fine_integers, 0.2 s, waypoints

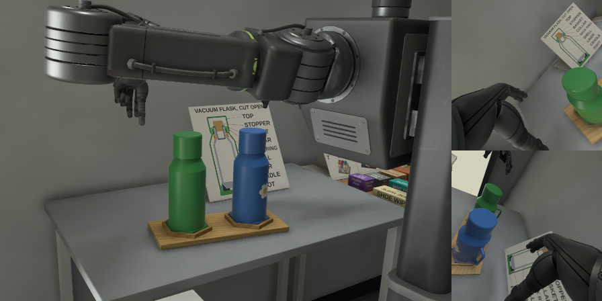R 452 -173 304, 1 -1 -100, 78 62 0, 81, tips 13 -11 103, 20 89 104, 5 89 106, -8 34 56, -18 33 50. L 480 259 309, 0 0 -100, -95 31 0, 81, tips 13 10 103, 20 -89 104, 5 -90 105, -8 -34 55, -18 -33 50. Base. Camera -402 738 501, 74 -62 -26, -63 -77 3
45192,-17340,30384,13561,28209,-117,8060,1307,-1089,10307,1980,8870,10441,549,8929,10552,-825,3356,5550,-1815,3257,4984,48020,25930,30896,18437,-25436,-37,8060,1286,1022,10290,2046,-8924,10427,495,-8962,10524,-831,-3418,5517,-1809,-3290,4980,0,0,0

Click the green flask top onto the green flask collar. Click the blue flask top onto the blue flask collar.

done
